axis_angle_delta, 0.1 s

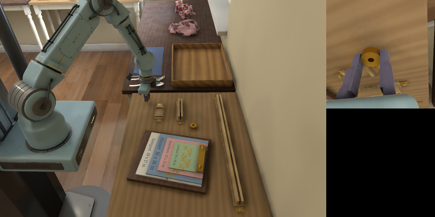R 397 345 44, 0 -1 -100, 16 99 -1, 27. Base. Camera 544 -650 819, -6 75 -65, 100 4 -4

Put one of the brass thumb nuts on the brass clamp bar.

position: 3.0 -4.2 1.4; rotation: -0.04 0.04 1.00 8.8; gripper: 0.0
base: 0.0 0.0 0.0
